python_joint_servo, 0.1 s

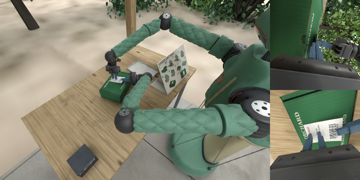R joints 104 19 -118 79 108 -70 -36, 905 -29 121, 0 0 -100, -100 1 0, 18. L joints 83 21 -106 108 3 -100 15, 824 -31 118, 95 23 -22, 22 0 97, 0. Torso joints 618. Base. Camera 451 651 843, 24 -62 -74, -94 -35 -1
right.servo_j([1.810, 0.334, -2.053, 1.376, 1.879, -1.226, -0.628])
right.gripper.move(0.018)
left.servo_j([1.442, 0.362, -1.850, 1.890, 0.046, -1.747, 0.261])
left.gripper.move(0.000)
torso.move(0.618)
base.move(0.000, 0.000, 0.000)

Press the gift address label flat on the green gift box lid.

right.servo_j([1.797, 0.334, -2.054, 1.372, 1.869, -1.217, -0.627])
